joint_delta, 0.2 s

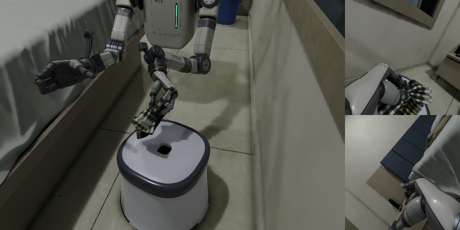R joints 46 1 -11 64 -59 -8 154, 720 -102 582, 75 63 21, 60 -78 19, 96, tips 15 -12 123, 21 106 124, 4 106 125, -13 107 122, -28 104 102. L joints 33 1 -34 93 144 84 -64, 600 91 415, 79 -19 -58, -30 -95 -10, 3, tips 16 -33 125, 25 -49 125, 2 -52 123, -10 -43 56, -22 -42 51. Torso joints 10. Camera 1184 274 901, -75 -17 -64, -22 97 1

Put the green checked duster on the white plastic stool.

R500501500500501500500500 L486517505456518460513497t505459480i493520490m504512493r500500500l501501501
